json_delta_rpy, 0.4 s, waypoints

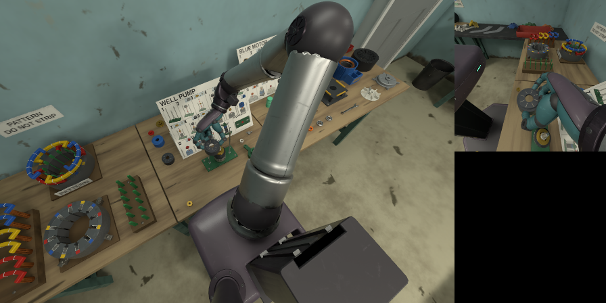R 337 -16 239, -54 13 -83, 24 97 0, 34, tips 15 13 113, 15 79 112, 6 45 63, -10 42 56, -22 42 51. Base. Head -31 60. Camera -2 119 834, 43 -25 -87, -51 -86 0

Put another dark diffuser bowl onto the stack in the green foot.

{"arm": {"position": {"x": 59.3, "y": -54.0, "z": -22.3}, "rotation": {"roll": 0.3, "pitch": 0.2, "yaw": 13.7}, "grip": 0.20, "thumb": {"thumb_x": 0.2, "thumb_y": 11.3, "thumb_z": -1.9}, "index": {"index_x": 1.3, "index_y": -10.0, "index_z": -2.3}, "middle": {"middle_x": 0.0, "middle_y": 0.1, "middle_z": 0.0}, "ring": {"ring_x": -0.1, "ring_y": 0.2, "ring_z": -0.1}, "little": {"little_x": 0.7, "little_y": -0.8, "little_z": 0.6}}}
